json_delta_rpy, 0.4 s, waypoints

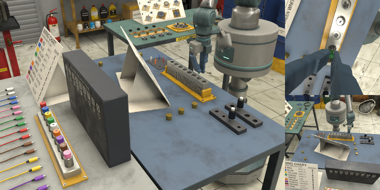R 513 230 125, -3 0 -100, -100 0 3, 8. Base. Camera 1344 1219 726, -40 -77 -50, -88 48 -2

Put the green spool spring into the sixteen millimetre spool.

{"arm": {"position": {"x": 0.5, "y": -2.0, "z": -0.4}, "grip": 0.00}, "base": {"forward": 0.0, "left": 0.3, "turn_left": 0.0}}
